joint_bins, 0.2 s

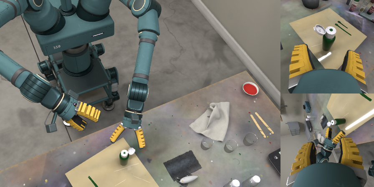R joints 36 54 66 73 -42 41 -133, 747 -151 224, 54 59 -60, -25 -56 -79, 55. L joints 4 68 28 63 -44 9 -8, 813 -41 67, 67 -51 -54, -61 -79 0, 75. Torso joints 94. Camera 1162 -246 1061, -45 29 -84, 45 89 8

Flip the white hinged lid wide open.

128 128 128 128 128 128 128 158 131 104 119 160 130 116 137 216 128
